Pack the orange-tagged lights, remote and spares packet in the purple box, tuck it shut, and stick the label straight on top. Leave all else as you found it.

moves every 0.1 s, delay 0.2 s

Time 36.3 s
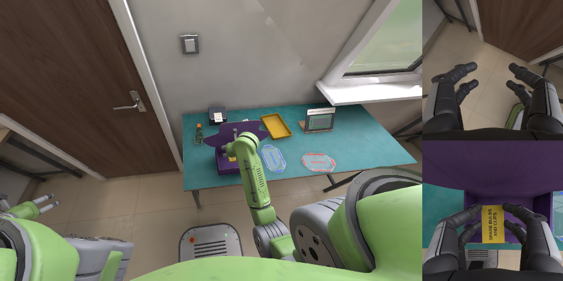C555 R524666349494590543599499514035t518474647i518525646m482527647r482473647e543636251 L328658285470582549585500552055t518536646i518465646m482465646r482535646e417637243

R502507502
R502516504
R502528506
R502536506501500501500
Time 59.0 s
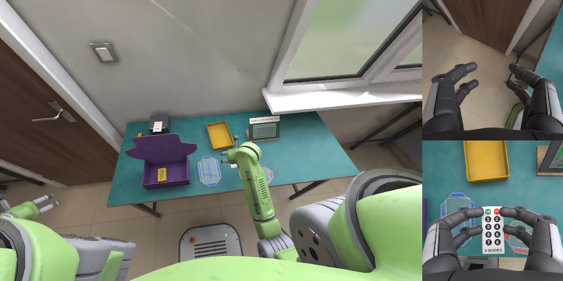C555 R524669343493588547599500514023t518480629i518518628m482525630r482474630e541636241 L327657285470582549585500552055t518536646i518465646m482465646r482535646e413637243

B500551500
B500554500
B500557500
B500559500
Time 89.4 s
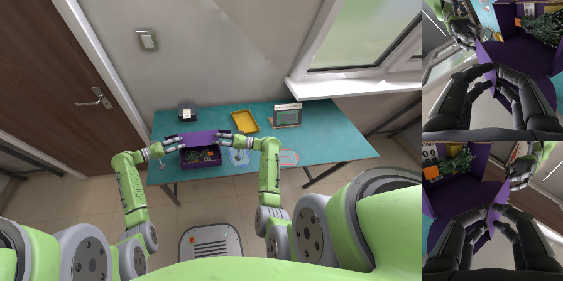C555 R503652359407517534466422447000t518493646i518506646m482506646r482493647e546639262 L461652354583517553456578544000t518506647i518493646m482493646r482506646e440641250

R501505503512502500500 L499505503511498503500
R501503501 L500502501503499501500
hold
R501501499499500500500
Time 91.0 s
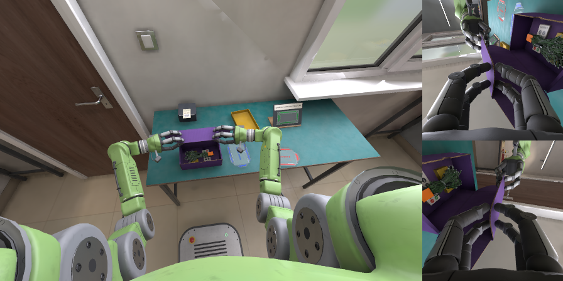C555 R503644361403520515481402504013t518485647i518514646m482514647r482485647e549634275 L460644356591519536482598492013t518515647i518486646m482486646r482513646e434637263

R535495516470507510500i500511500m500510500r500489500 L465492506473493483500m500489500r500512500
R539504519470511508500i500506500 L465499506473489485500i500494500
R539515522470514506500m500501500 L468507507472485487500t500502500m500498500
R536522523470517504500 L472512509471482488500r500501500
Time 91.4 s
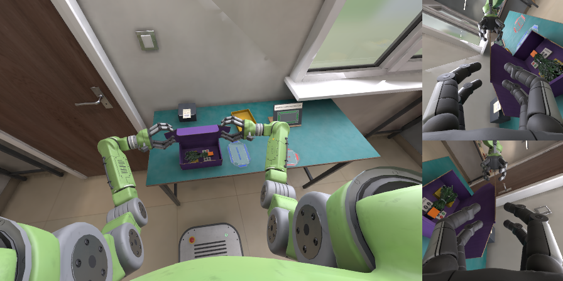C555 R517642367402512518498412548043t518470647i518529646m482530646r482471647e554630283 L446641359592512538508588453043t518529647i518470647m482471646r482529647e428633268

R529523520469519502500 L475515509471480489500
R523520517469520502500 L475515509471480490500
R517516513469521502500 L474515509470480490500
R512513510469520502500 L474515510470480490500
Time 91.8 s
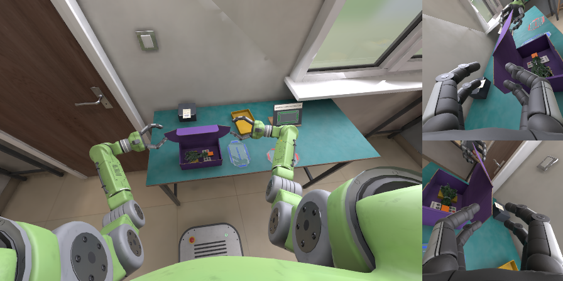C555 R530652377408518535519443580044t518470647i518530646m482530646r482470647e558629284 L434647364581519555537557426044t518530647i518470647m482470647r482530646e426634265

R509513509468520502500 L478519510470480490500
R509512509470519502500 L482521510472481491500
R508510508475516502500 L487519508477485493500
R506507506481512501500 L491514506483488494500
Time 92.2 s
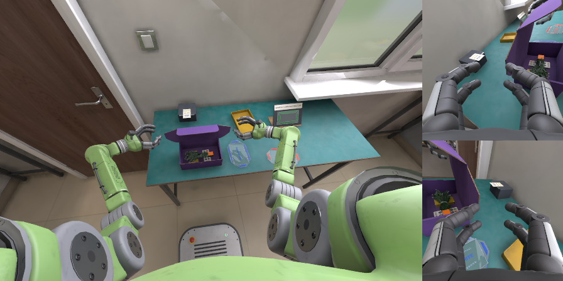C555 R536658382420535548545484588044t518470647i518530646m482530646r482470647e557630281 L425656369568535565564516424044t518530647i518470647m482470647r482530646e426633266

R503504502489507500500 L495507503490493497500
hold
hold
R500499499
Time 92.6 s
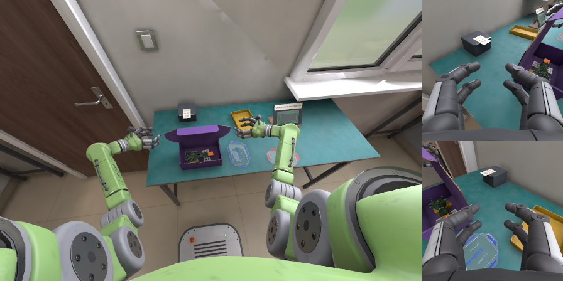C555 R537660384425543550555500583044t518470647i518530646m482530646r482470647e556629280 L422660371563543565572500431044t518530647i518470647m482470647r482530646e426632266

hold
hold
L501500500
hold
hold
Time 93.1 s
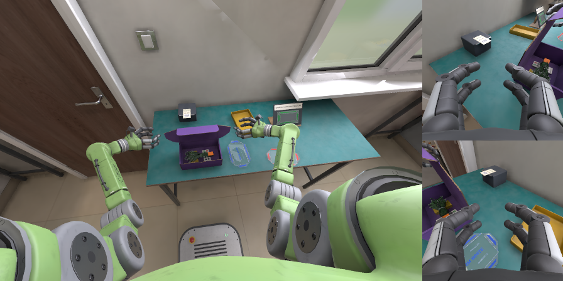C555 R537660384425543550555500583044t518470647i518530646m482530646r482470647e556629281 L422660371563543565572500431044t518530647i518470647m482470647r482530646e426632266

hold
R496498508503500501500 L504499508503500500500
R490498515505500501500 L509498516505499500500
R485498512504500501500 L515499514505499500500
R483499502503501501500 L518499504503498500500
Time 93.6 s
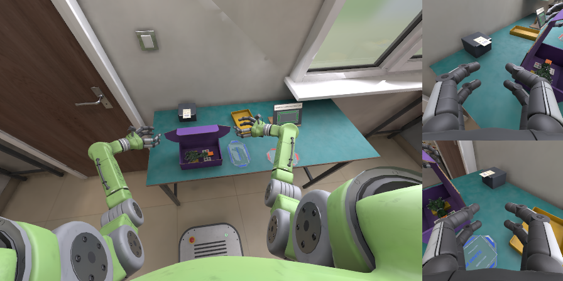C555 R535660387424540551555497583044t518470647i518530646m482530646r482470647e556629283 L424660375563540567572502431044t518530647i518470647m482470647r482530646e426632268

R488500488501504501500 L514500489501496500500
R495500477501507500500 L509500477500492500500
R498500471500512500500 L508500472500488500500
R497500471500515501500 L511500473501486499500
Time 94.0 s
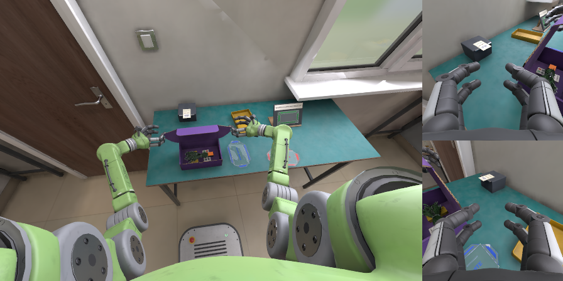C556 R530660384427539556560496580043t518471647i518530646m482530646r482470647e552632275 L429660372558539572577504436043t518529646i518470647m482470647r482530646e432635260

R492501472500513501500 L516500476501488499500
R487501475500508501500 L520501480500492499500t500503500
R482501479500504501500t500497500 L523501485500496500500
R479500484501501500500 L525500490500500500500t500503500
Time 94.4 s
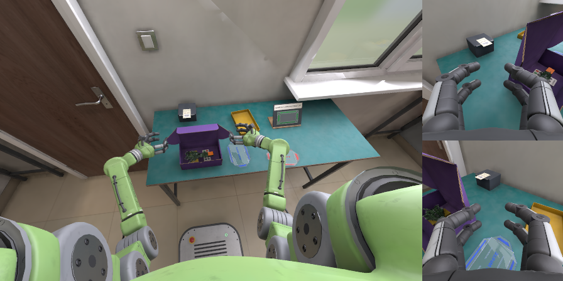C555 R528660374438538568573497569043t518471646i518530646m482530646r482470647e545635257 L435660363546538580586503449043t518529646i518470647m482470647r482530646e442639245

R479498490501494500500 L522498496501506500500
R482496496500487500500t500498501 L517496502500514500500t500502501
R487495503500479499500 L511496507500522501500
R491496507500473498500 L506496509500527502500
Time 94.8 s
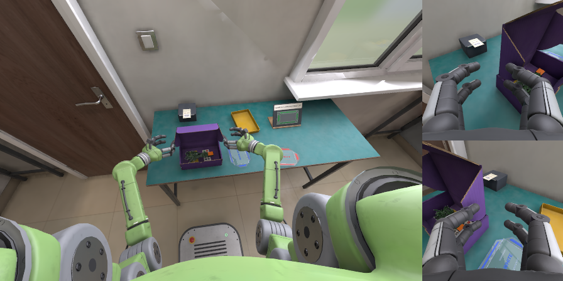C555 R519660369433538563567496574044t518470646i518530646m482530646r482470647e544635255 L444660361552538576582504442045t518530646i518470647m482470647r482530646e443639243

R494495509500470498500 L504495510500530502500
R494495508500469498500 L504494509499530502500
R494494507500469498500t500499500 L504494508499530502500
R493494505500471498500 L506495507499529502500
